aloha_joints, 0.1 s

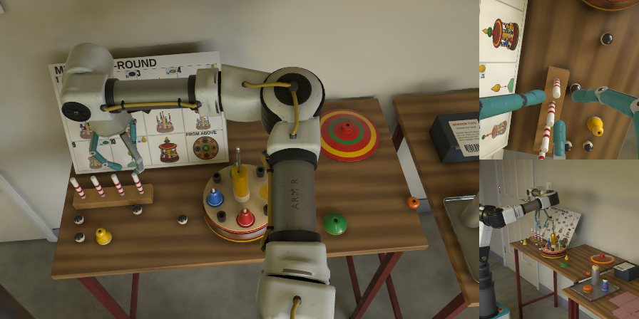R joints 110 19 -94 99 102 -89 -76, 586 32 157, -1 0 -100, -91 42 0, 37, tips 0 -25 199, 21 12 199, -21 13 199. Torso joints 263. Base. Camera -40 -152 979, 58 -7 -81, -18 -98 -4
[1.917, 0.328, -1.641, 1.721, 1.788, -1.547, -1.331, 0.21, 0.000, -0.025, 0.199, 0.021, 0.012, 0.199, -0.021, 0.013, 0.199, 0.263, 0.000, 0.000, 0.000]

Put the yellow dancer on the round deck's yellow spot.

[1.906, 0.230, -1.657, 1.779, 1.776, -1.496, -1.198, 0.21, 0.000, -0.024, 0.199, 0.021, 0.013, 0.199, -0.021, 0.013, 0.199, 0.262, 0.000, 0.000, 0.000]
